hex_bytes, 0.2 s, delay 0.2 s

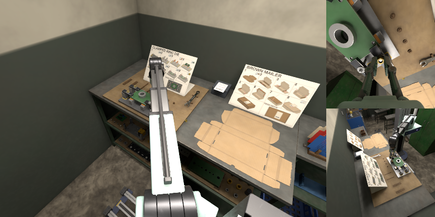R -44 662 826, 0 100 0, 92 0 39, 18. Base. Camera 792, 0 70 72, 100 0 0

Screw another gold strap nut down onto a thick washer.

800800800800800800AC6800800800
